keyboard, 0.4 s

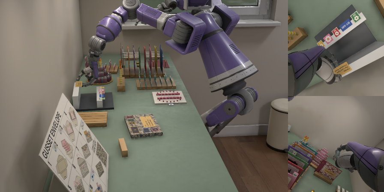R 4 459 2325, -34 94 -2, -94 -35 -7, 0, tips 33 78 94, 28 110 121, 5 40 64, -10 38 59. L -334 636 1785, -81 59 -3, -58 -80 -17, 23, tips 15 -28 124, 23 -66 125, 6 -65 125, -10 -41 66. Base. Camera 730, 0 37 93, 100 1 0

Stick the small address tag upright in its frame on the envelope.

L> a3 f9 w2 k4 e1 l13
